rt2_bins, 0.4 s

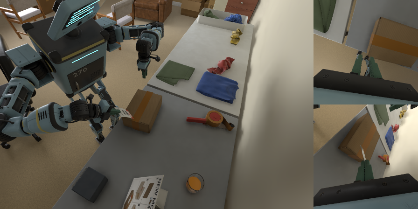R 499 -89 233, 15 73 -66, 18 64 75, 0. L 397 235 227, 1 0 -100, 40 -92 0, 21. Base. Camera 958 -336 905, -39 49 -78, 76 65 3

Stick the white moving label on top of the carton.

0 122 200 130 153 119 213 255 128 128 128 128 128 126 206 128 128 128
